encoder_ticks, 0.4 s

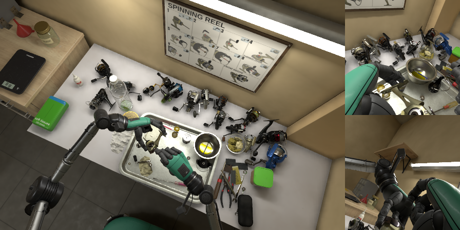R joints 35 30 -31 104 113 -33 -61, 535 26 203, 29 82 -50, 26 44 86, 25, tips 16 19 107, 17 75 107, 7 43 74, -10 40 66, -22 39 59. L joints 59 30 -32 81 86 -73 17, 590 67 173, -35 -64 -68, -90 44 5, 81, tips 15 0 124, 24 -96 125, 6 -98 125, -10 -43 56, -22 -42 51. Torso joints 200. Base. Camera 399 -78 1039, 34 12 -93, 35 -94 0
2450,2388,1696,3229,3334,1675,1349,25,16,19,107,17,75,107,7,43,74,-10,40,66,-22,39,59,2716,2386,1688,2971,3023,1219,2239,81,15,0,124,24,-96,125,6,-98,125,-10,-43,56,-22,-42,51,200,0,0,2048

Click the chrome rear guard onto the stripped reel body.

2289,2262,1831,3239,3441,1619,1063,25,16,18,107,17,75,107,6,43,74,-10,40,65,-21,39,59,2718,2387,1689,2973,3023,1218,2241,66,18,-38,121,23,-74,126,5,-80,124,-10,-43,56,-21,-42,50,199,0,0,2048
